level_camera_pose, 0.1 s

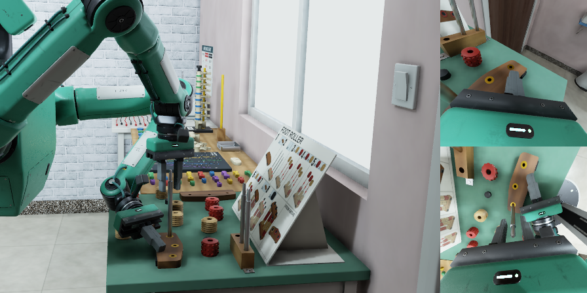R -114 372 1295, -1 100 0, -83 -1 -56, 30. L -128 492 1198, 61 39 -69, -75 1 -66, 0. Camera 523, 1 20 98, 100 -3 0
R472593574499600500417499444030 L468623549561539431425501434000

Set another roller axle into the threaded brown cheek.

R473584573499600499437499422030 L468625550561541432425500434000
